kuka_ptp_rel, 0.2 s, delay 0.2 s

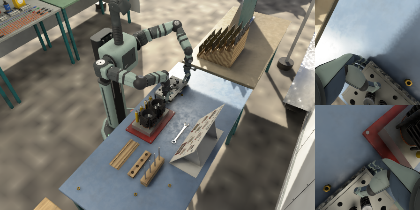R joints 92 0 72 86 64 -3 89, 433 89 41, 2 70 -71, -2 -71 -70, 61, tips 12 4 105, 18 77 105, 3 79 105, -10 76 102. L joints 112 56 42 101 54 -12 41, 438 300 44, -3 -70 -71, -2 -71 70, 62, tips 13 -4 104, 18 -77 105, 4 -79 106, -11 -76 103. Torso joints 722. Base. Camera 1120 -1075 1428, -39 55 -74, 83 56 -1

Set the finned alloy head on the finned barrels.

R: PTP_REL {A1 0.81, A2 0.39, A3 0.59, A4 0.90, A5 0.60, A6 -0.44, A7 0.57}
R: GRIP(47.1)
R: SET_index({index_x 0.0, index_y -2.0, index_z -1.0})
R: SET_middle({middle_x 0.3, middle_y -1.9, middle_z -1.3})
L: PTP_REL {A1 1.22, A2 0.28, A3 0.01, A4 0.43, A5 0.94, A6 -0.53, A7 0.09}
L: GRIP(47.0)
L: SET_index({index_x 0.2, index_y 1.3, index_z 0.1})
L: SET_middle({middle_x -0.1, middle_y 2.4, middle_z -0.8})
